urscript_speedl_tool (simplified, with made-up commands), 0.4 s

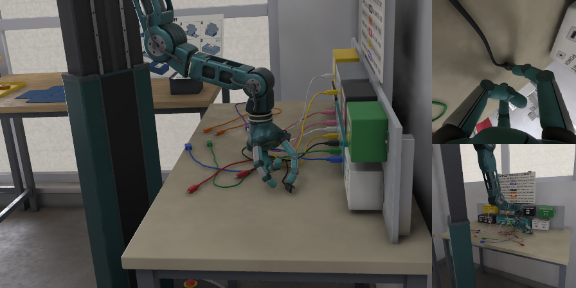R 113 532 1221, 22 76 -61, 26 -65 -72, 37, tips 0 30 107, 22 13 152, -22 13 152. Base. Camera 554, -2 33 94, 100 7 0

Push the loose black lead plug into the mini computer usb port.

speedl(in_tool([0.019, -0.003, 0.003, 0.00, 0.00, 0.00]), a=5)
rq_move(193)
set_thumb([0.000, 0.000, 0.000])
set_index([-0.003, -0.002, 0.003])
set_middle([0.000, 0.000, 0.000])
set_base([0.000, 0.000, 0.000])
